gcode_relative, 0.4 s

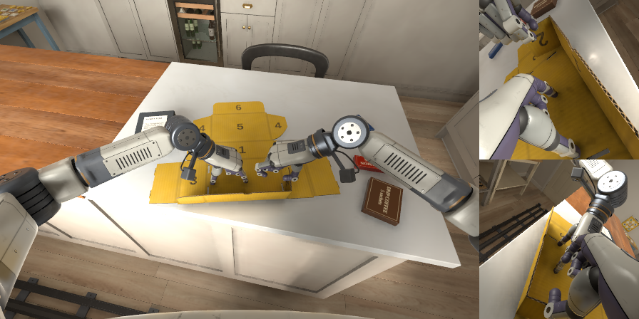R 458 -90 82, 1 22 -97, 3 97 22, 27, tips 16 18 106, 16 76 107, 6 44 74, -10 40 66, -22 39 60. L 493 32 16, 1 1 -100, -5 100 0, 58, tips 15 2 126, 14 -98 126, 6 -44 67, -10 -42 60, -22 -40 54. Base. Head 0 52. Camera 120 2 593, 62 0 -79, 0 -100 0

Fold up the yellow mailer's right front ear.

T1 G91 G1 X-18.5 Y-0.9 Z5.5 A0.0 B0.0 C0.0 S27.3
T2 G91 G1 X0.0 Y0.0 Z0.0 A0.0 B0.0 C0.0 S61.7
T2 M100 (thumb) -0.4 2.2 -0.5
T2 M100 (index) 0.2 -2.8 -0.2
T2 M100 (middle) 0.0 0.1 2.3
T2 M100 (ring) 0.1 1.2 2.3
T2 M100 (little) 0.7 1.0 1.7
